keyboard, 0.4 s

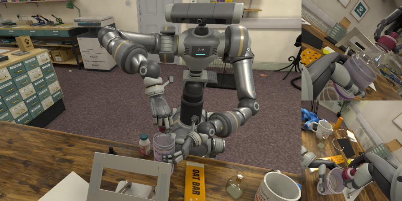R 33 403 473, 0 100 0, 33 0 -94, 32, tips 13 15 105, 20 60 106, 6 60 105, -9 34 55, -18 33 50. L 34 518 469, -99 14 5, 5 0 100, 74, tips 13 9 104, 18 -78 106, 4 -78 105, -10 -78 102, -23 -76 91. Camera 650, -2 53 85, 100 4 0

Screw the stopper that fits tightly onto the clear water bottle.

R> f5 s1 e6 x19 thumb 4 39 -15 index -2 -15 -6 middle -1 -13 -7 ring 0 0 -1 little 0 0 -1 L> x14 middle -1 -1 0
